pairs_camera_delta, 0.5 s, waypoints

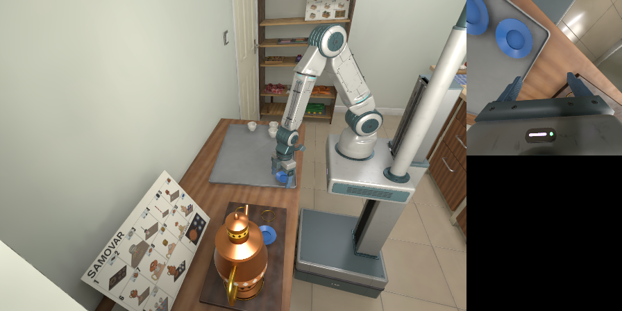R 216 104 1043, 1 82 58, 46 51 -73, 93. Camera 827, -8 -79 -61

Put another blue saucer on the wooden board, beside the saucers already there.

position x=+33 y=-45 z=+73 rotation rx=+2.1 ry=+4.3 rz=-2.4
